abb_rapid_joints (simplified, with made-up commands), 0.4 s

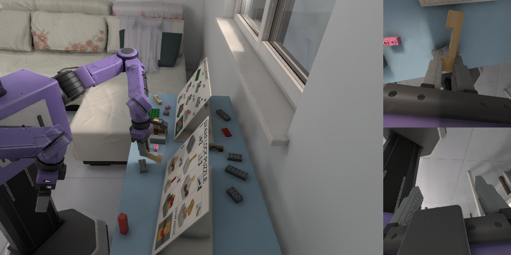R joints 138 20 59 128 -17 -88 61, 265 -82 154, -25 -24 -94, 70 -71 0, 94. L joints 125 82 52 135 59 96 32, 380 281 97, 9 -2 -100, 15 -99 3, 21. Torso joints 640. Base. Camera 853 -363 822, -32 73 -60, 90 44 7
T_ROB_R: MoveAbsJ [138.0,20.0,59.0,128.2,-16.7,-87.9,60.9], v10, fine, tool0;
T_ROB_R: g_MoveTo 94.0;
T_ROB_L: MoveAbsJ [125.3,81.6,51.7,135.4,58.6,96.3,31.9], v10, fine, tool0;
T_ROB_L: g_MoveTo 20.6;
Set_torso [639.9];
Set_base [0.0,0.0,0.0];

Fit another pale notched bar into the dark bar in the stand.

T_ROB_L: MoveAbsJ [128.2,87.5,51.8,135.5,52.5,107.3,41.9], v100, fine, tool0;
T_ROB_L: g_MoveTo 0.2;
